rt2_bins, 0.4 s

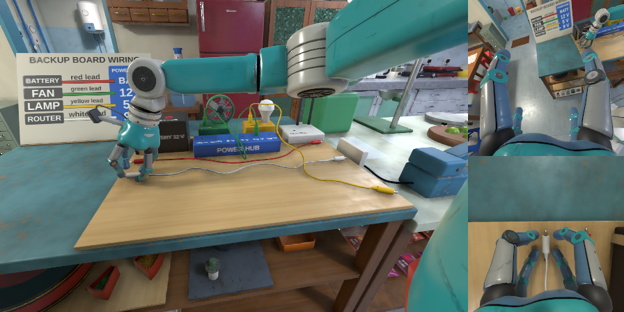R 579 -161 29, 23 31 -92, 20 -94 -27, 34, tips 0 -24 123, 24 0 123, 0 24 123, -24 0 123. L 341 368 429, 72 -48 -50, -29 -86 42, 126, tips 0 73 123, 73 0 123, 0 -73 123, -73 0 123. Base. Head -44 28. Camera 142 -63 270, 64 -61 -47, -69 -72 0

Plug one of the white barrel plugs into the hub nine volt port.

0 128 128 125 128 128 128 187 128 128 128 128 128 128 128 128 128 128 128 128 128 128 128 128 128 128 0 128 128 128 128 128 128 128 128 128 128 128 128 128 128 128 128 128
